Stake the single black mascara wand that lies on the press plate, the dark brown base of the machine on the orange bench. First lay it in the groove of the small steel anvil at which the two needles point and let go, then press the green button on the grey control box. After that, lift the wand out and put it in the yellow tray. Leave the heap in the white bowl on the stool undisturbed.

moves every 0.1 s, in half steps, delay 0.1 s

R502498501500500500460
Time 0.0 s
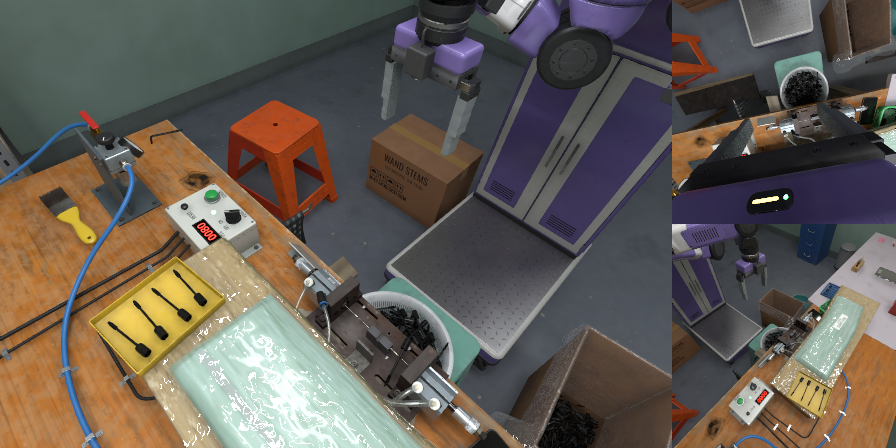C549 R534593379500600500568500427110e531543462

R503506492500498500460
R503518480500496500460
R505538464501494498460
R506556446501492498460
R508566438501490498462
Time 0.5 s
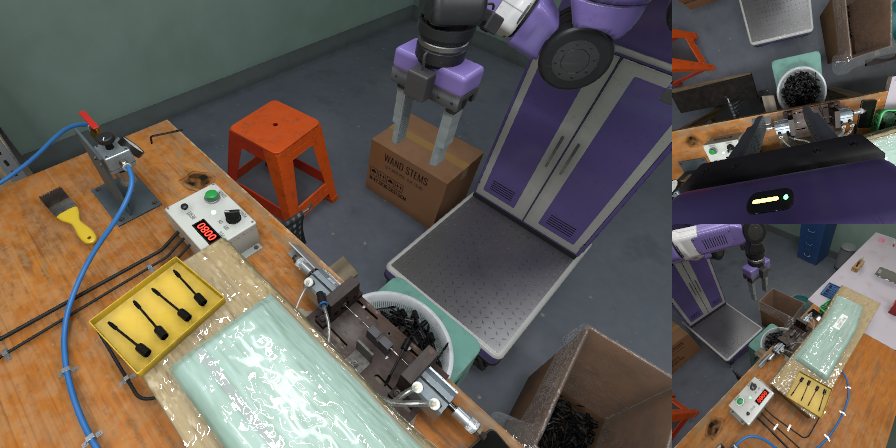C549 R535600373501600501571500430053e529546458

R508572433500488500500
R508574430500488500500
R508574428500488500500
R509574429500488500500
R508574430500488500500
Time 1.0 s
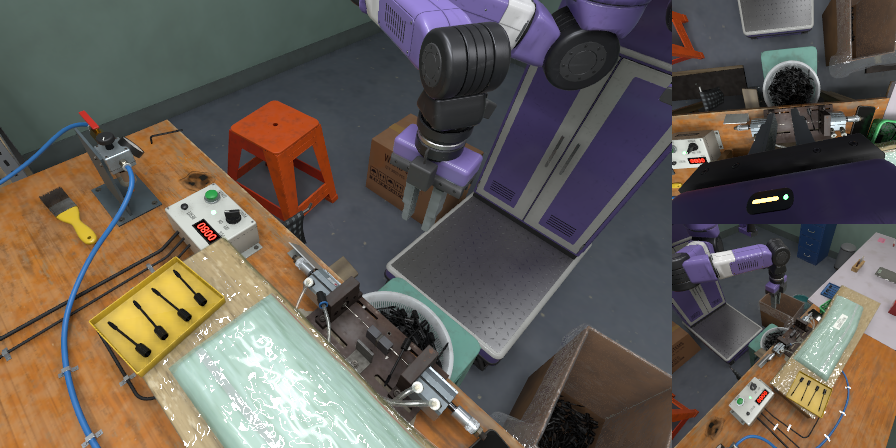C549 R537621354502600502578500438026e522556438

R508574430501488498500
R508574430501488498500
R507576435500490500500
R505580441499492502500
R504578455499494502500
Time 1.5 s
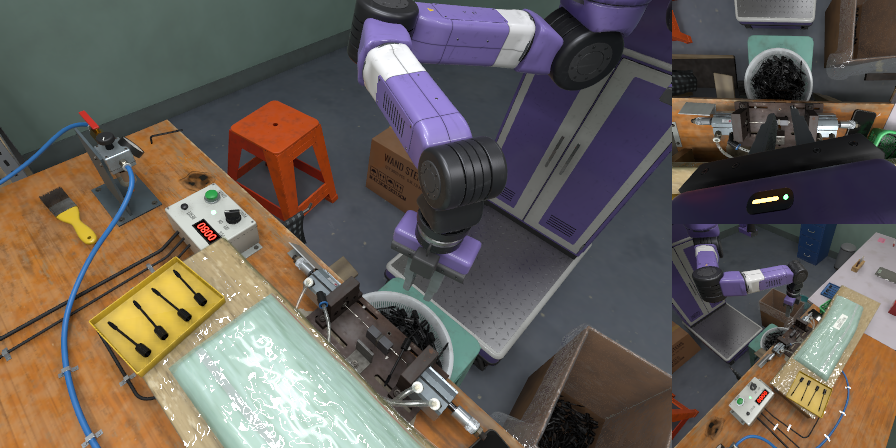C549 R538643335503600505585500447026e521569417

R502570471
R502552484
R502532491
R501518496
R500510497
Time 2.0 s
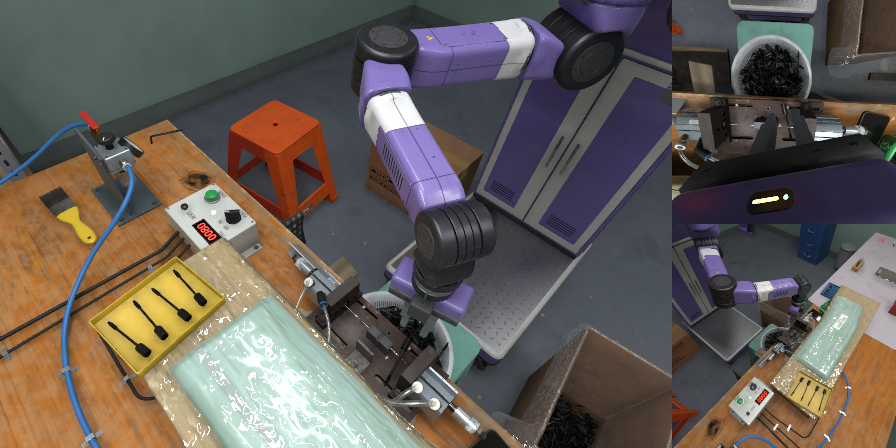C549 R539658329503600505586500448026e522579409

hold
hold
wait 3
R500494503
hold
R502496501
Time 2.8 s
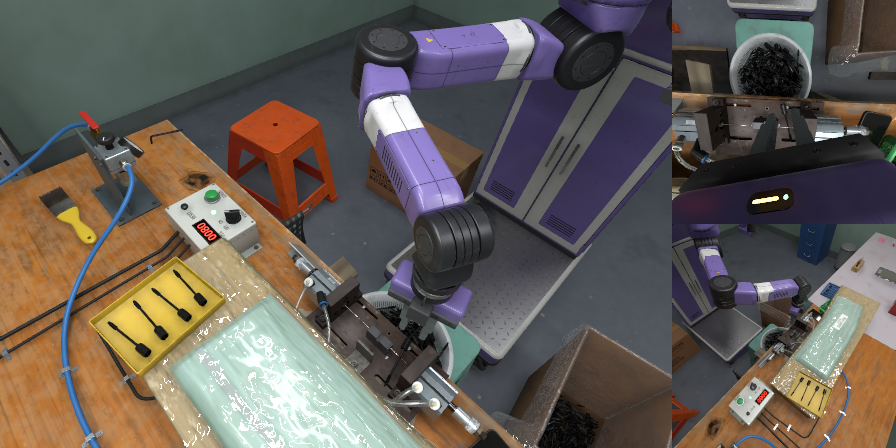C549 R539659328502600504586500448026e522580409

hold
hold
R500512500
R498526499
R498542499501502498500
R497554498
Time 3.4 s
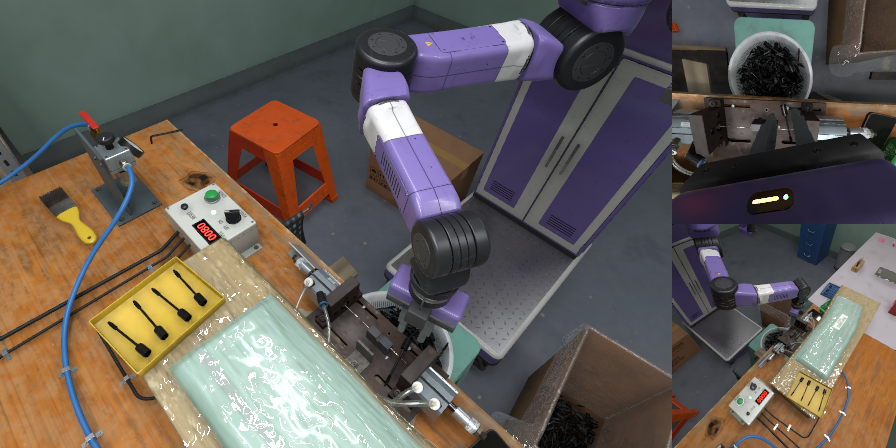C549 R539662328502600504586500448026e522582408

R497552498
R500540500
R500530500
R502522501
R502510501
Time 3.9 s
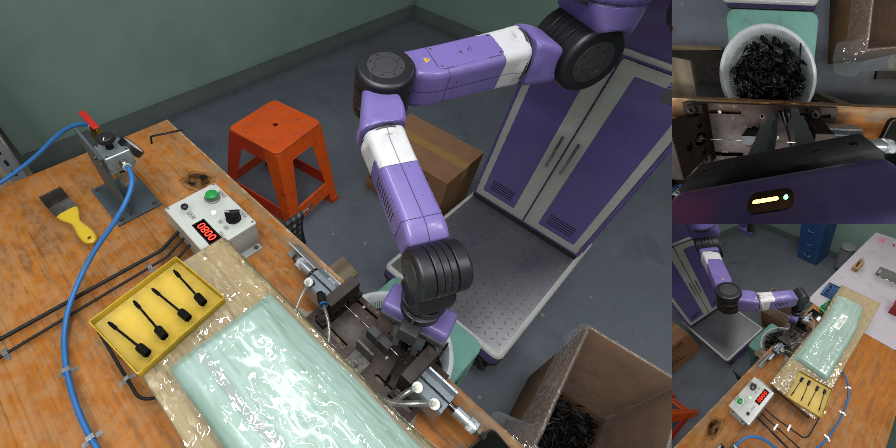C549 R538676328503600505585500448026e523589407

hold
hold
R502496501500500500484
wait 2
R500498500
R500498500500500500495
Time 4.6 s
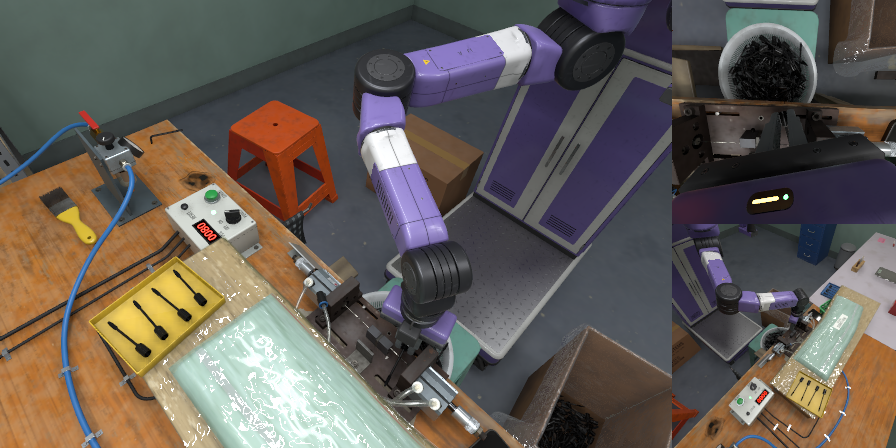C549 R538677328503600505585500448013e523590407

hold
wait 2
R509490512
R516484525
R524486541
R531492552500502500500
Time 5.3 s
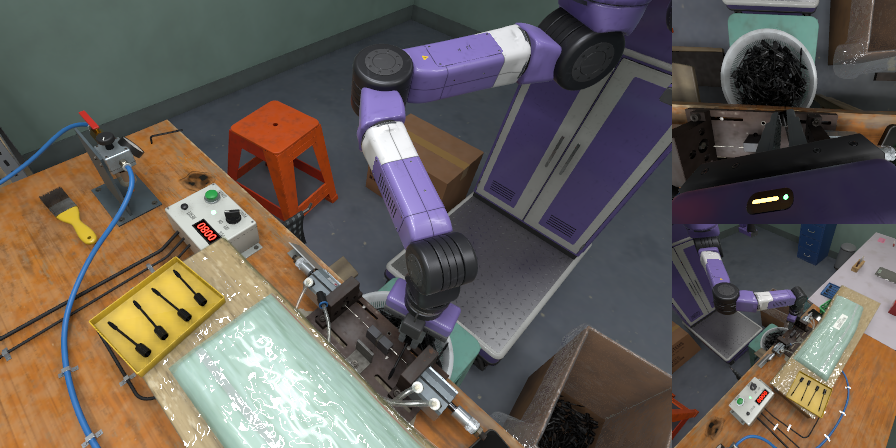C549 R540675331503600505585500448013e522589409

R532488550
R527476541500500500500
R514454524497500500500
R504434508496502502500
R498430499496510502500
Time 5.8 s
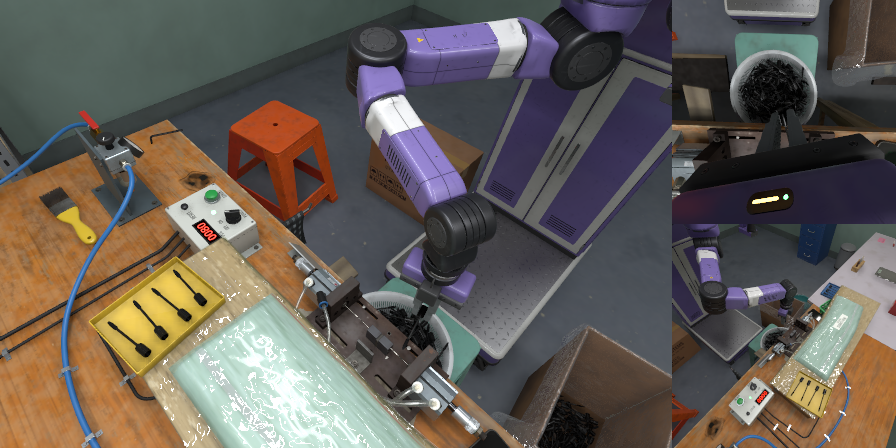C549 R547667341502600502585500447013e520584419

R494440495496522502500
R486462492498548503500
R481482488499572502500
R478494486500586500500
R477496484500594500500
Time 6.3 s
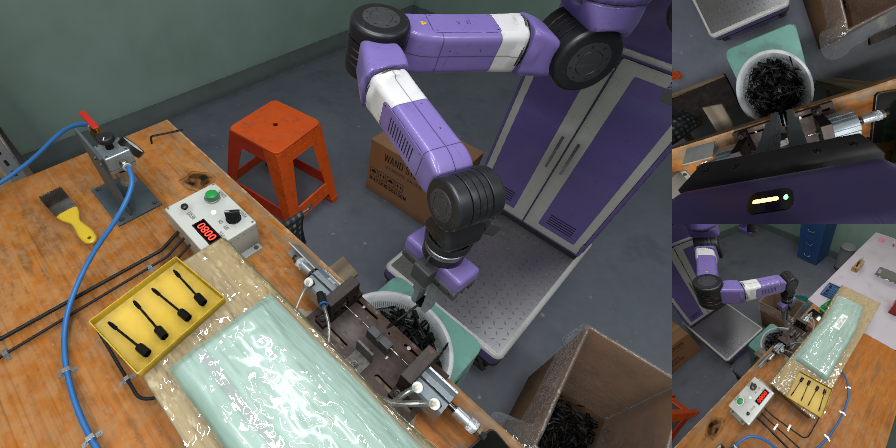C549 R543657339500600500553500415013e519577421

R477496484500596500500
R477498484500598500500
R477498484499598502500
R477496484499596502500e500508493
R475496486500596500500e502506491
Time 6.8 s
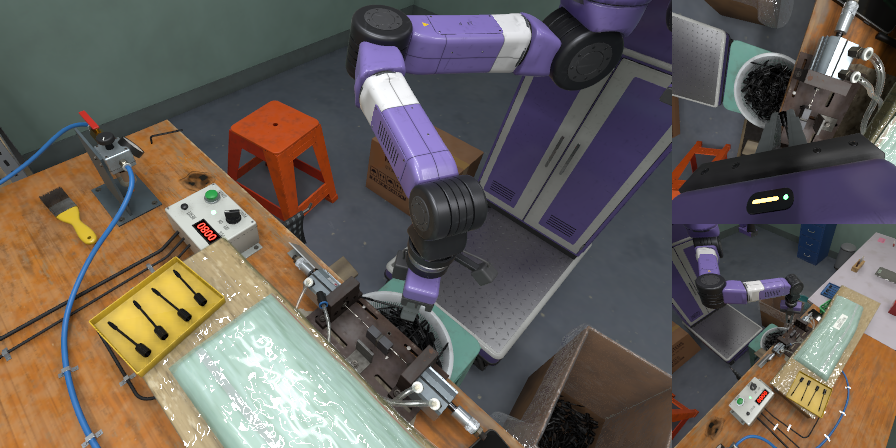C549 R536656335500600500463500407013e520576418

R474498485500598500500e503498487
R477496484500598500500e502500491
R477496484499598502500
R477498484499598502500
R475496486500598500500
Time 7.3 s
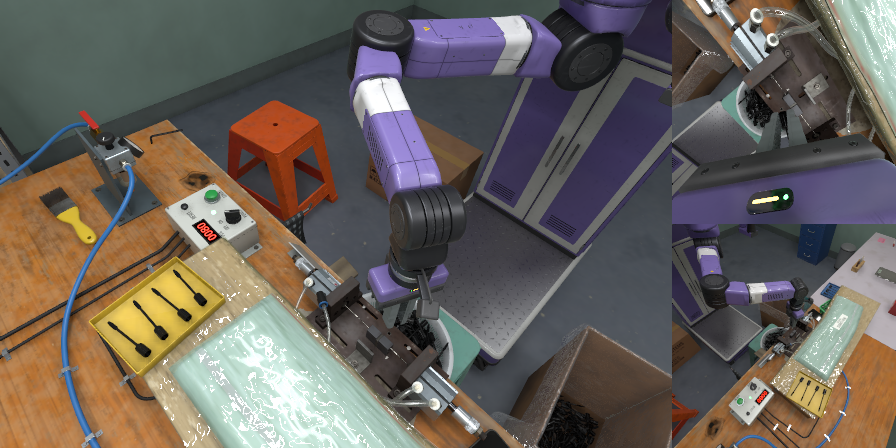C549 R529656330500600500403500476013e520577415

R475496486500598500500
R477498484500596500500
R478500486500586500500
R483504489500572500500
R489520494500548503500
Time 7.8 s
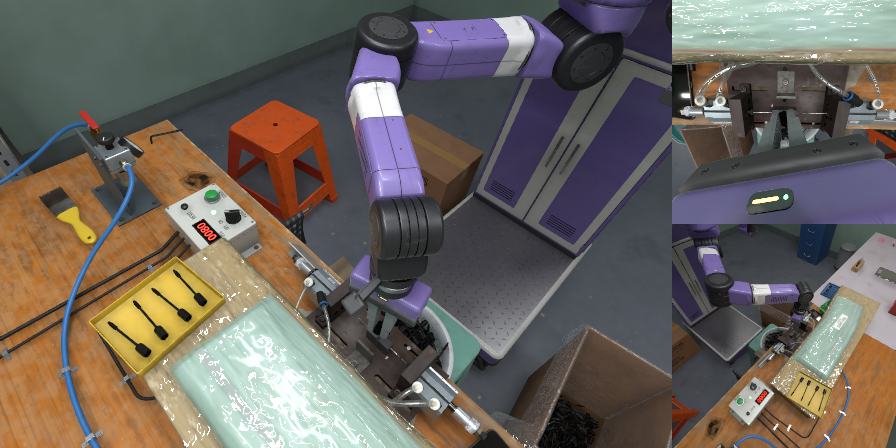C549 R522657326501600500420501560013e521577411

R495536496500524503500
R498534499500510500500
R500524500
R502514501
R502508501
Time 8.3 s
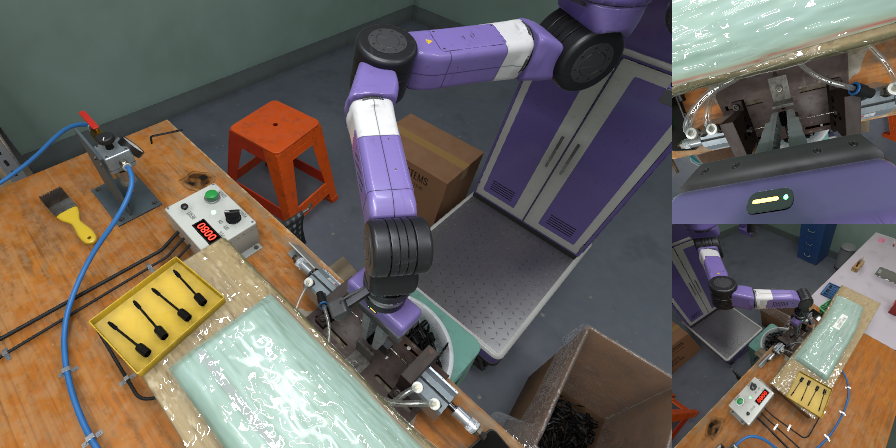C549 R521665325500600500432500573013e521581409

hold
hold
hold
R500508500
R500518500
R502518501
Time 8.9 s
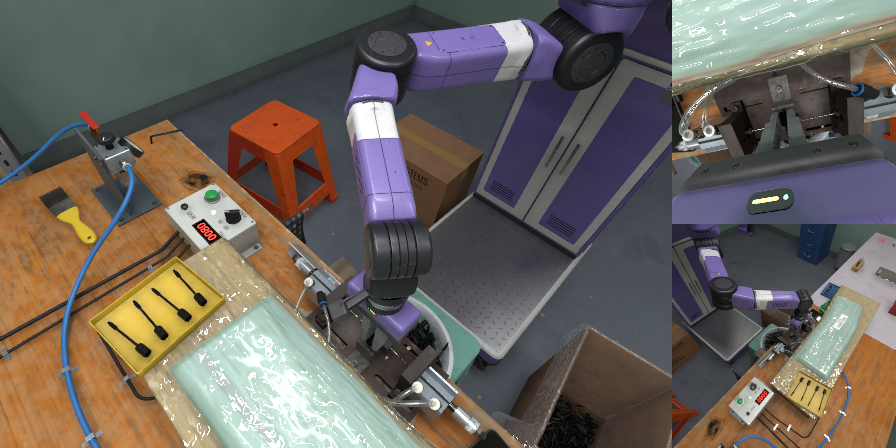C549 R521667325500600500432500573013e522582409

R502514501
R500512500
R500510500500500500510
R502504501500500500508
R502500501
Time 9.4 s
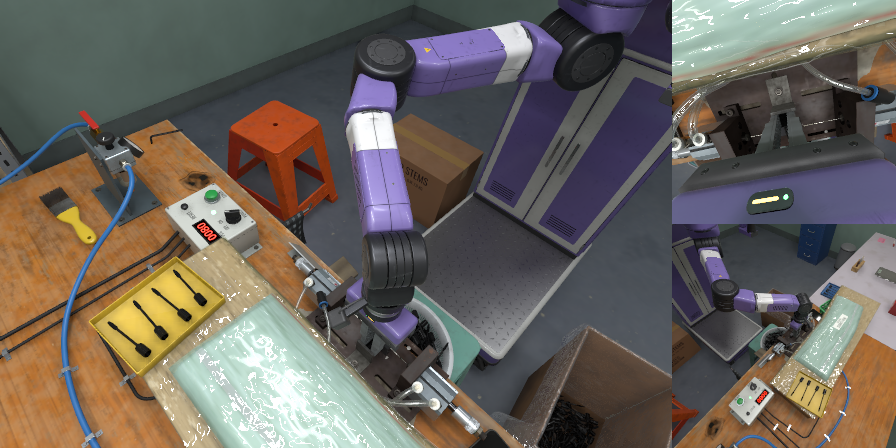C549 R521672325500600500432500573013e522585408

hold
hold
hold
R502478501
R500458500
R500436500
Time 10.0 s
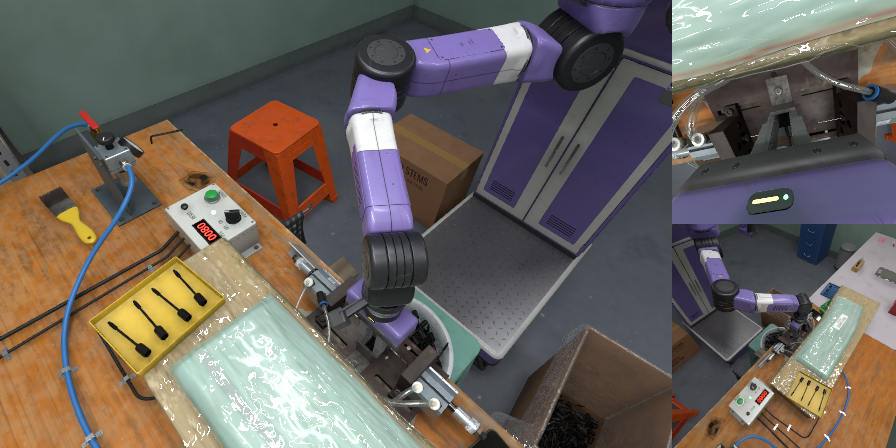C549 R521670325500600500432500573021e522584409

R499418502
R493410510
R483418519500504500479
R462442536500508500500e494476538
R444466556500512500500
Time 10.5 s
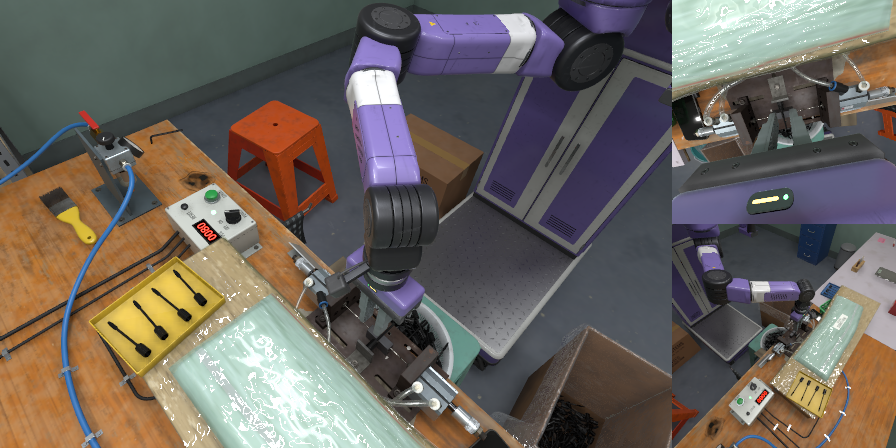C549 R519650327500600500433500574021e521572412

R432484566499516502500
R427494572499516502500
R425498574499516502500
R425498574499516502500
R424496573499516502500
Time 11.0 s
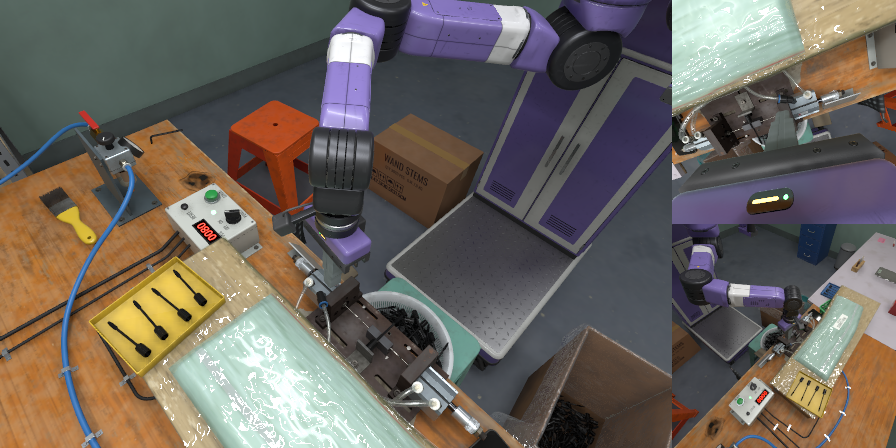C549 R500645345499600499444501583000e519570429

R424496573499518502500
R427498572500518503500
R427498572500516503500
R424496573499516502500
R424496573499516502500
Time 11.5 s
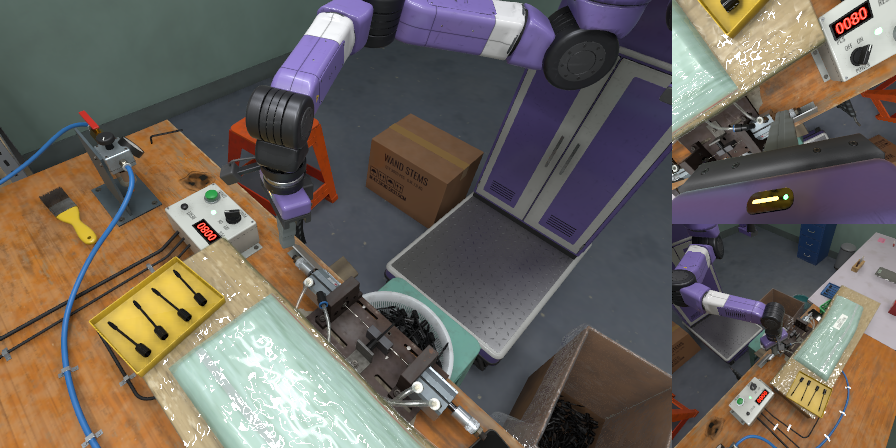C549 R481645364497600498456501590000e519571443

R427496572500516503500
R427496572500516503500
R424496573500518503500
R425498571500518503500
R427498572500516503500
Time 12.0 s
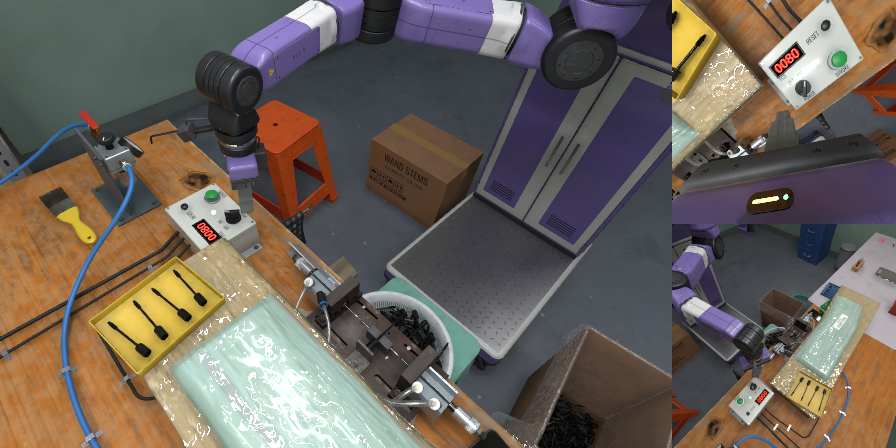C549 R457645386496600498473501596000e520572448

R427496572500516503500
R432498566500514503500
R442506556500512503500
R461526538502508504500
R480546520502506504500
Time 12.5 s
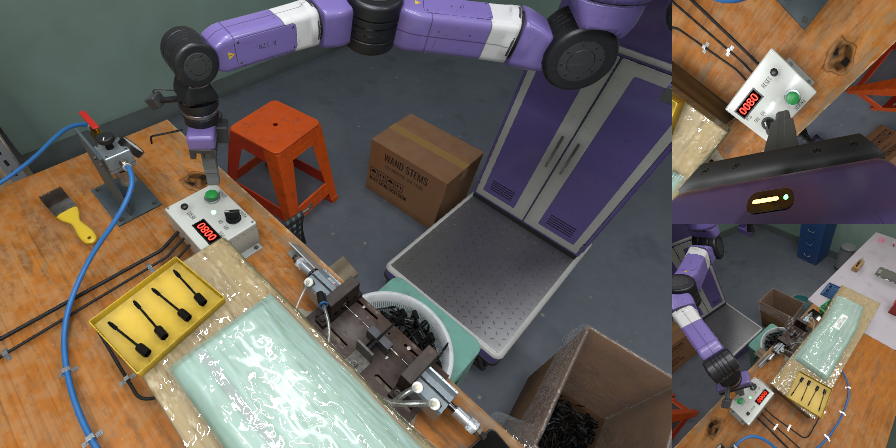C549 R439646404495600498486501599000e519576442

R492554507
R499548502
R501536498
R501524498
R501512498
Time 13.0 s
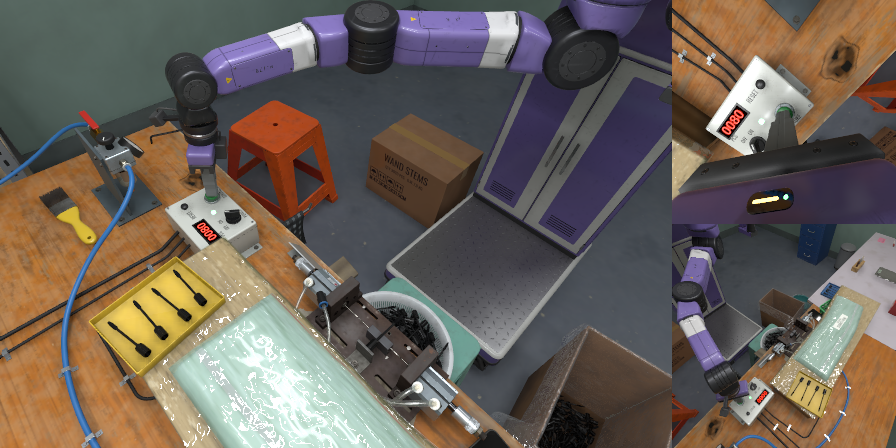C549 R435659408493600499490500599000e519583440

hold
hold
R501490498
R501470498
R506444495
R516432489500498500520
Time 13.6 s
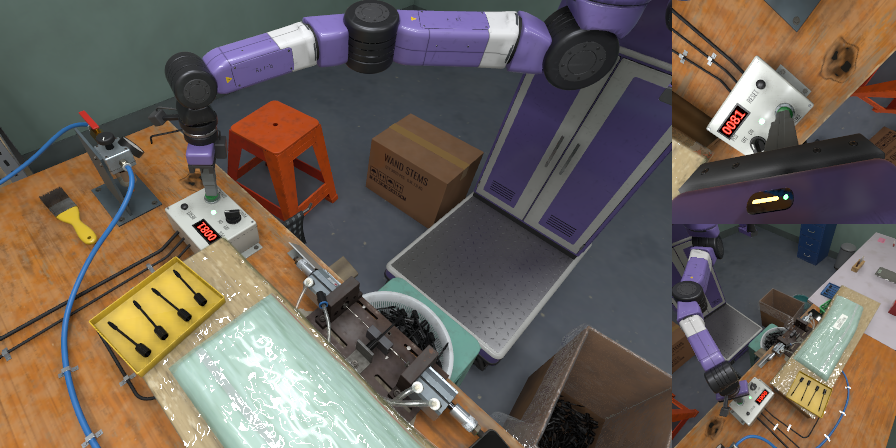C549 R435657408493600499490500599000e519582440

R532444474499492502500
R556470457499488502500
R572486447499486502500
R582492439499484502500
R584496436499484502500e508492532
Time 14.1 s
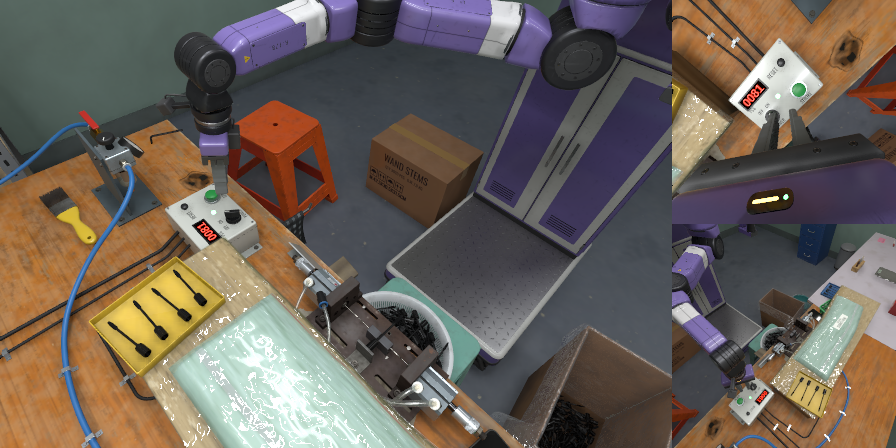C549 R444646401492600498483500599020e520573451

R584498436499484502500e504498518
R584498433499484502500
R584496433498484503500
R584496436498484503500
R584498436499484502500
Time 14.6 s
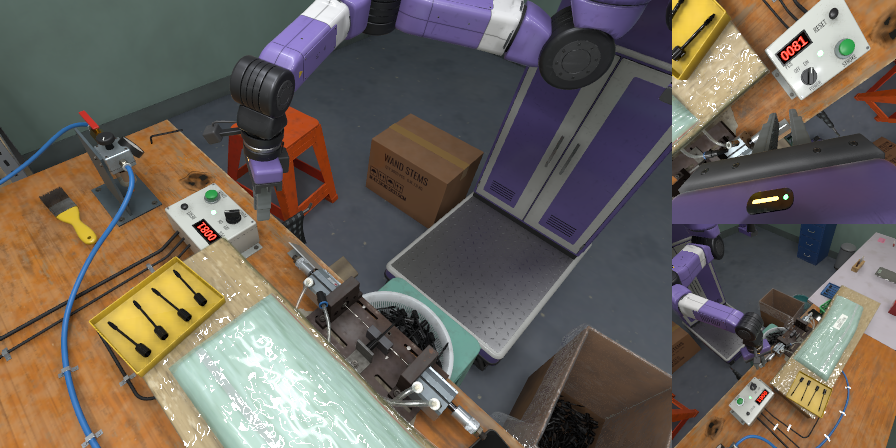C549 R469646381488599496467500594020e522571456

R583498435499484502500
R583498435499484502500
R584496436498484503500
R584496436498484503500
R583496435497482500500
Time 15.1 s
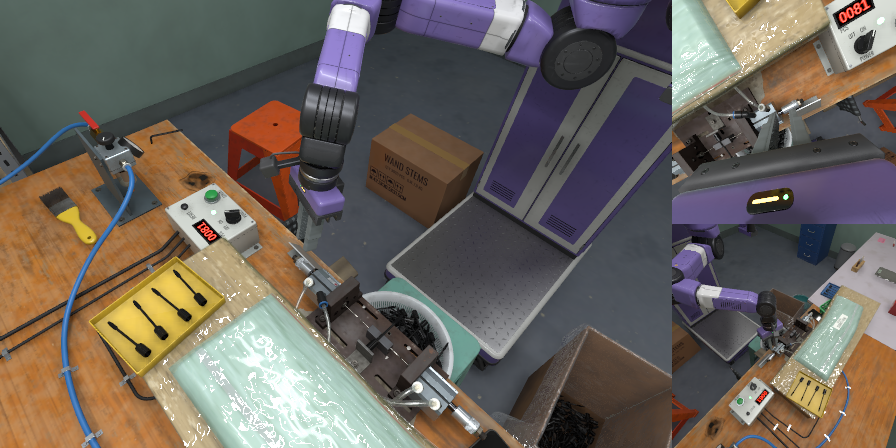C549 R490646365486599493454500589020e521568450

R583498435497484500500
R584498436498484503500
R584498436498484503500
R582498437499484502500
R576504440499484502500
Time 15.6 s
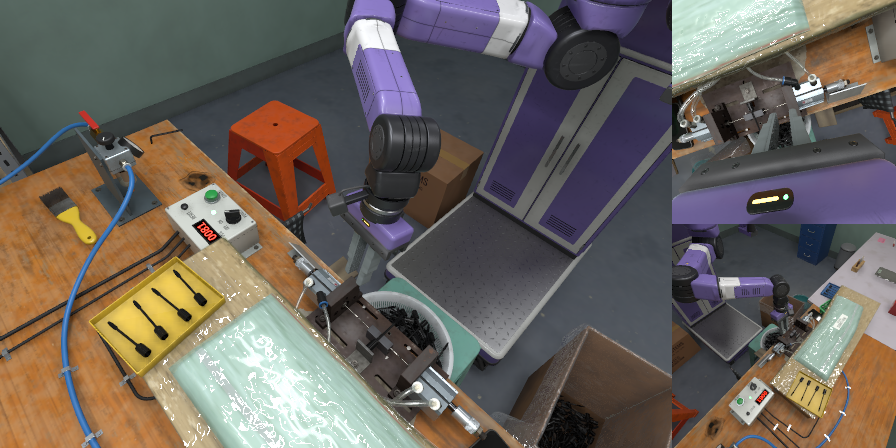C549 R516646345485598488439500579020e520567437

R561524454497488500500
R542546469497492500500
R522558484
R508560496
R503546500
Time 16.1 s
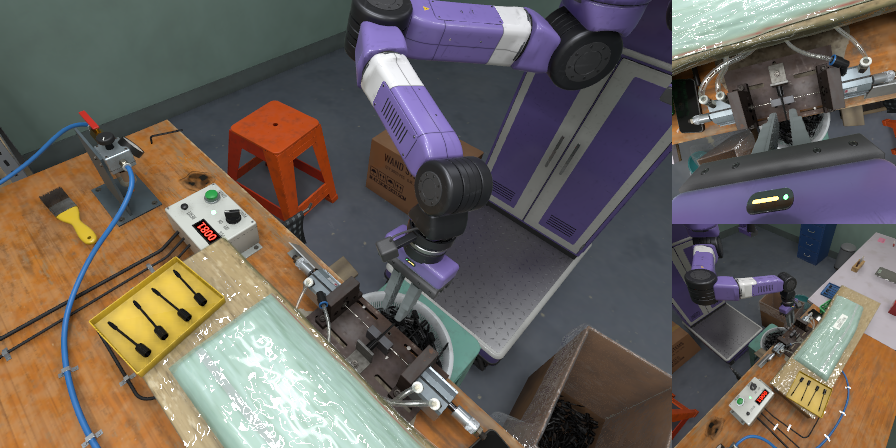C549 R530655333485598486432500573020e519572424

R502528501
R499514502
R500506500
R502502501
hold
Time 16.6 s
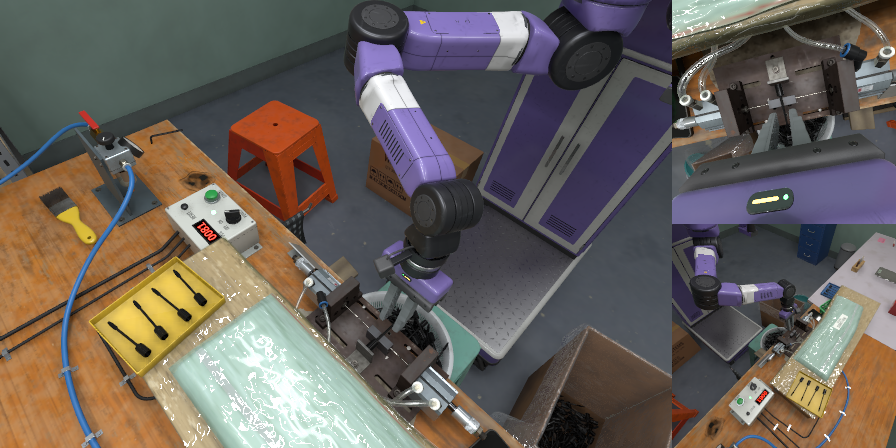C549 R530663333485598486432500573020e519577423

hold
hold
R502508501
R502518501
R500522500
